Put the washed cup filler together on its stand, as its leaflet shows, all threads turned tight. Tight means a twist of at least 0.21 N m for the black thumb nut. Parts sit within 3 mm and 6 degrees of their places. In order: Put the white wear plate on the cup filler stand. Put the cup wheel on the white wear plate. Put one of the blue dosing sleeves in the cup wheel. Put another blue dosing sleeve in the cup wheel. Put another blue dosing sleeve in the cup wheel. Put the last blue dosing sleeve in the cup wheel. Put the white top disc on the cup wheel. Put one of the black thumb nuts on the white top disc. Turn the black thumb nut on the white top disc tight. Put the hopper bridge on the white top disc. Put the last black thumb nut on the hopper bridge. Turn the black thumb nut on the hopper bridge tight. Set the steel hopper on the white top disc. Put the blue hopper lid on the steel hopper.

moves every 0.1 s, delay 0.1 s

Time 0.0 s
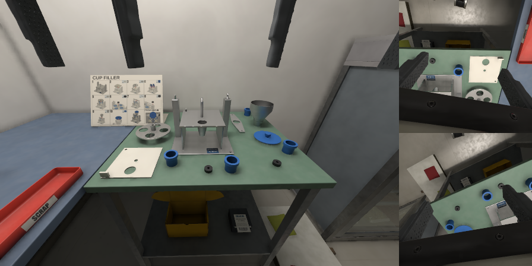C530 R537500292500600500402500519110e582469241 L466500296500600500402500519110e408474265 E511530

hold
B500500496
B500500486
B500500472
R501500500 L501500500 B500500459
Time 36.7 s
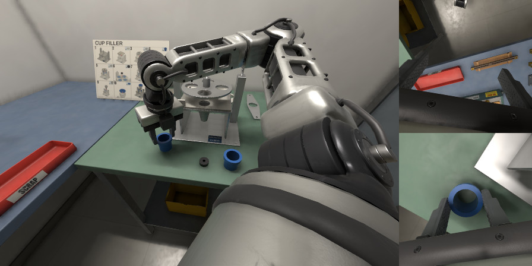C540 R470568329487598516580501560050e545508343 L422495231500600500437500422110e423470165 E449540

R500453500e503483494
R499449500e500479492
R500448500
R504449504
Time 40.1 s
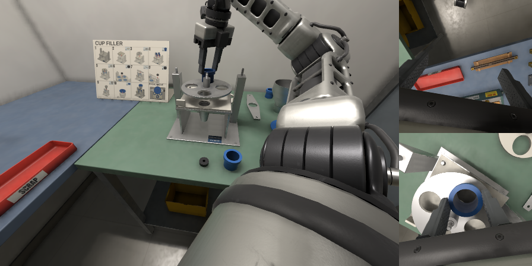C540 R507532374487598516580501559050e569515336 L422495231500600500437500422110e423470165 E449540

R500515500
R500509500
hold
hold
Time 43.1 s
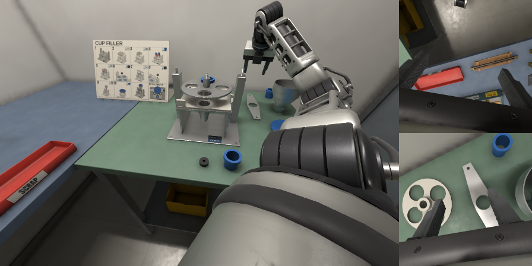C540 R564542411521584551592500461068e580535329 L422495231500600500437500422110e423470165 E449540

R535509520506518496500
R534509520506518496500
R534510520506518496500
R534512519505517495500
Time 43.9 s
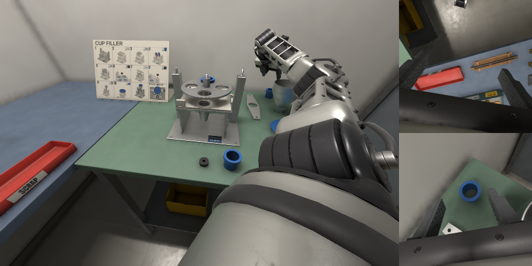C540 R594552427556571542560500420068e574527334 L422495231500600500437500422110e423470165 E449540

R518529510503509497500
R507526505502504499500
R501517501
R499507500
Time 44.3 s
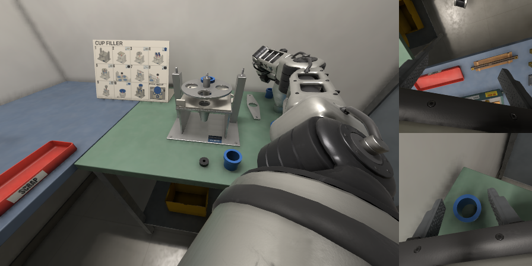C540 R602564431565567536548500412068e565525340 L422495231500600500437500422110e423470165 E449540

hold
hold
R500505502
R500510504
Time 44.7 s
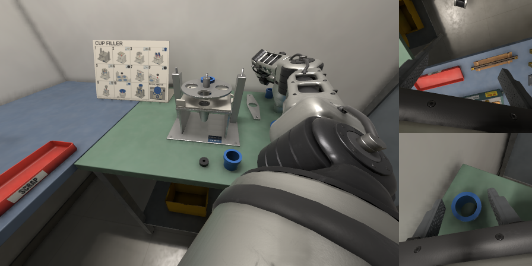C540 R602565431565567536548500412068e565525340 L422495231500600500437500422110e423470165 E449540

R500512503
R499511501
R500507500
hold
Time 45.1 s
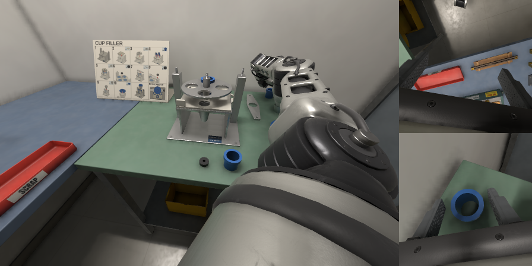C540 R602570432565567536548500412068e562527341 L422495231500600500437500422110e423470165 E449540

hold
R500500500500500500475
hold
hold
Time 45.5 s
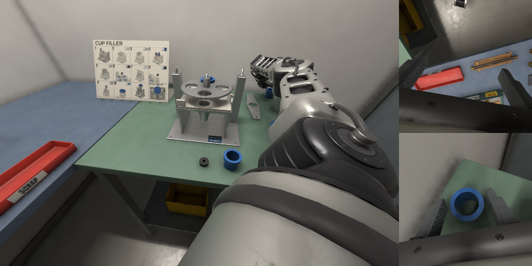C540 R602570433565567536548500412051e562527341 L422495231500600500437500422110e423470165 E449540

hold
hold
R500500500500500500490
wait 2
R500487500
R499472499499499500500
R493461497499496500500
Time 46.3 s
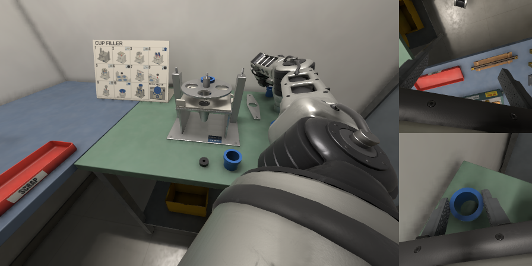C540 R602567433565567536548500412050e562526341 L422495231500600500437500422110e423470165 E449540

R487456494500492500500
R480462490501487500500
R475472486501483499500
R470478484500480499500
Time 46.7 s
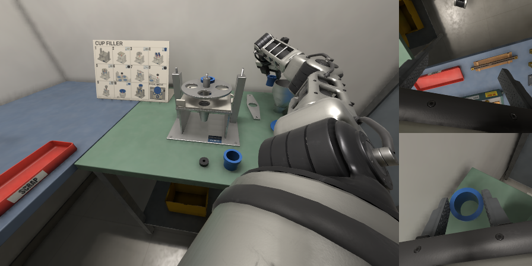C540 R595550429559567545561500421050e572526336 L422495231500600500437500422110e423470165 E449540

R464480481500477500500e524521481
R459480478500474500500
R457481476500473500500
R456481476499473500500
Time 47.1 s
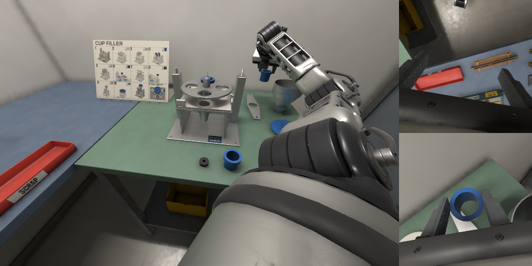C540 R580542421540567563584500446050e583535327 L422495231500600500437500422110e423470165 E449540

R456482476499473500500
R455482475500472500500
R455481475500472500500e502508496
R455481474499472501500e499505500
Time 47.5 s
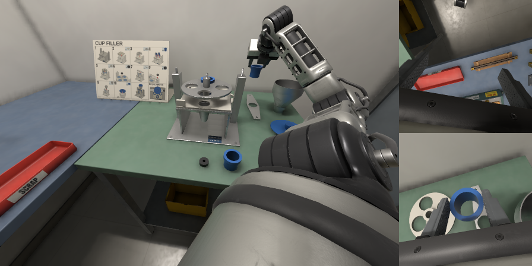C540 R561534410513567573599500483050e587540322 L422496231500600500437500422110e423470165 E449540

R455482474499472501500e499501501
R455482473500472500500e497500503
R454482472500472500500
R454481472500472500500
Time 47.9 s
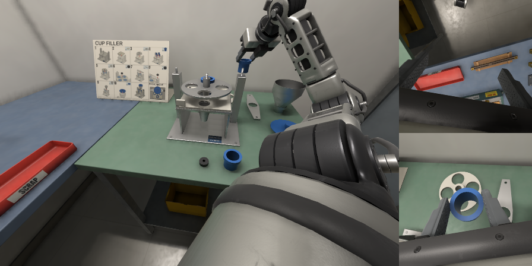C540 R543526399483567573597500523050e586541323 L422495231500600500437500422110e423470165 E449540

R455481472499472500500
R455481471499472500500
R455481470500473500500
R456482470500473500500
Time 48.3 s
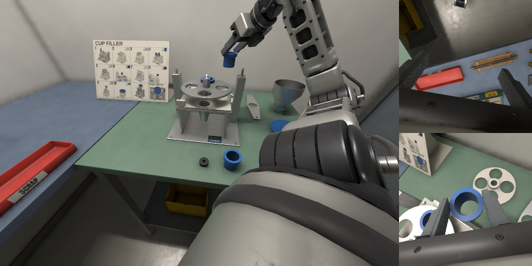C540 R524517387456567560581500559050e584537326 L422496231500600500437500422110e423470165 E449540

R457482470499472501500
R458481470499472501500
R459481470500473500500
R460486470500474500500
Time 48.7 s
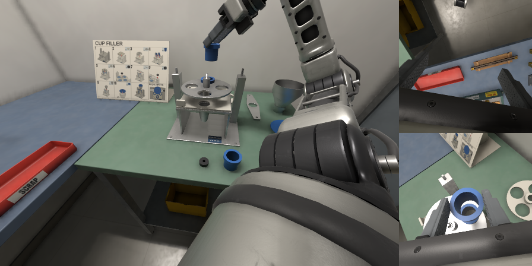C540 R506509374436567538551500586050e580530330 L422496231500600500437500422110e423470165 E449540

R462498471500475501500
R470515477500480501500
R484535487500489500500
R495544496500496500500
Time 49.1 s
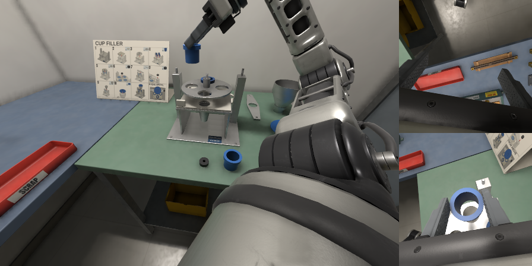C540 R491511364427567516521500598050e576526333 L422496231500600500437500422110e423470165 E449540

R500539499e513522489 Le500500501
R501527500
R500512500
hold
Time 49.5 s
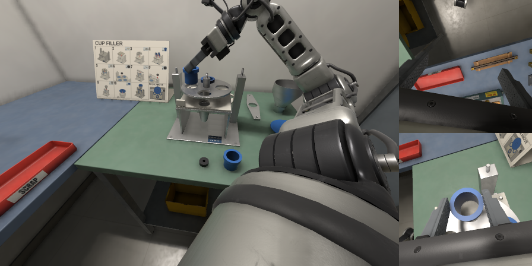C540 R491526363427567514519500598050e581533329 L422495231500600500437500422110e423470165 E449540

hold
R500503500
R500505500
R500508500
R500509500
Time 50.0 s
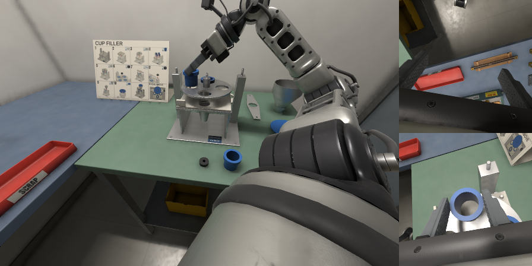C540 R491527363427567514520500598050e582534328 L422496231500600500437500422110e423470165 E449540

R500507500
hold
hold
hold
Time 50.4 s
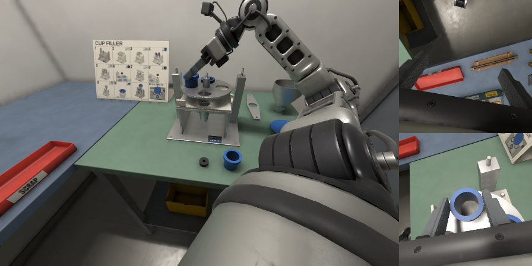C540 R491530363427567514520500598050e582535327 L422496231500600500437500422110e423470165 E449540

R500507500
R500515500
R500518500
R500516499
